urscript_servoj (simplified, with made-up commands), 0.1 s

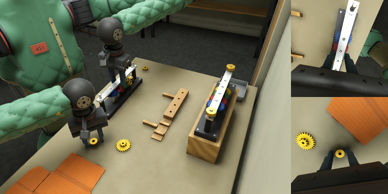R joints 90 46 -89 122 90 -91 -84, 640 -135 13, 0 0 -100, -36 -93 0, 40. L joints 104 43 -93 133 101 -88 16, 525 82 84, 0 0 -100, -96 -28 0, 34. Torso joints 465. Camera 1104 -323 606, -55 52 -66, 71 70 -5
right: servoj([1.5793, 0.8084, -1.5553, 2.1279, 1.5753, -1.5871, -1.4577])
right: rq_move(162)
left: servoj([1.8102, 0.7420, -1.6300, 2.3294, 1.7609, -1.5273, 0.2878])
left: rq_move(176)
set_torso([0.465])

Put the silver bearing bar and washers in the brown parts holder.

left: servoj([1.8097, 0.7426, -1.6298, 2.3292, 1.7610, -1.5276, 0.2847])
left: rq_move(255)
